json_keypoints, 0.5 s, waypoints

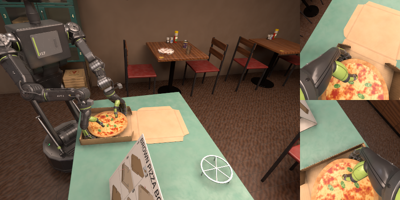R 649 -100 42, 43 43 -79, 3 -88 -47, 61, tips 15 9 125, 21 87 126, 4 84 126, -12 83 123, -29 87 110. L 647 75 43, 44 -41 -80, 0 -89 46, 61, tips 15 -10 125, 21 -87 126, 4 -85 126, -12 -83 123, -30 -86 110. Base. Camera 1258 -469 742, -47 66 -58, 79 61 4
{"right": {"points": [597.2, -152.3, 136.7, 648.1, -64.5, 60.8, 650.2, -136.3, 22.7], "thumb": [15.4, 9.4, 125.2], "index": [20.6, 87.1, 126.0], "middle": [4.0, 84.3, 126.3], "ring": [-12.2, 83.3, 122.8], "little": [-29.0, 87.5, 109.6]}, "left": {"points": [593.5, 124.3, 138.4, 646.9, 39.3, 61.2, 646.7, 111.4, 24.2], "thumb": [15.1, -9.7, 125.2], "index": [21.0, -86.6, 126.2], "middle": [4.0, -84.9, 126.4], "ring": [-12.5, -82.6, 123.1], "little": [-29.8, -86.4, 109.9]}, "base": [0.0, 0.0, 0.000]}

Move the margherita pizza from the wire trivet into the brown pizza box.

{"right": {"points": [597.2, -153.1, 137.3, 648.0, -57.1, 65.5, 650.2, -146.5, 18.6], "thumb": [15.1, -0.8, 124.3], "index": [20.7, 94.5, 125.9], "middle": [4.0, 95.8, 125.1], "ring": [-12.7, 100.0, 121.1], "little": [-27.7, 96.9, 106.3]}, "left": {"points": [593.2, 124.7, 139.3, 646.7, 31.2, 66.2, 646.2, 121.3, 20.4], "thumb": [14.6, 1.0, 124.2], "index": [21.0, -95.5, 125.1], "middle": [4.0, -95.3, 125.2], "ring": [-12.6, -99.8, 120.5], "little": [-27.7, -96.1, 106.7]}, "base": [0.1, 0.0, 0.000]}
